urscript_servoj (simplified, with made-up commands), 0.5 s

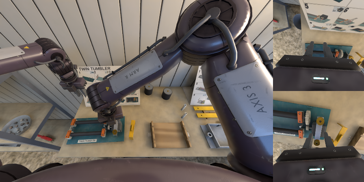R joints 122 -16 -117 101 -49 23 12, 327 125 119, 1 0 -100, 28 -96 0, 36. L joints 124 58 -128 100 -79 16 -50, 480 342 176, 0 0 -100, 4 -100 0, 30. Torso joints 769. Base. Head 0 50. Camera 133 4 625, 64 0 -77, 0 -100 0
right: servoj([2.1318, -0.2813, -2.0396, 1.7659, -0.8555, 0.4044, 0.2136])
right: rq_move(171)
left: servoj([2.1617, 1.0045, -2.2259, 1.7455, -1.3756, 0.2713, -0.8692])
left: rq_move(185)
set_torso([0.769])
set_base([0.000, 0.000, 0.0000])
set_head([0.0000, 0.8710])

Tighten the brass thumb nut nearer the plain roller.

right: servoj([2.1546, -0.2918, -2.0318, 1.8072, -0.8283, 0.4008, -0.8017])
left: servoj([2.1605, 1.0047, -2.2263, 1.7459, -1.3740, 0.2701, -0.8688])
set_base([0.000, 0.000, -0.0001])
set_head([0.0014, 0.8716])
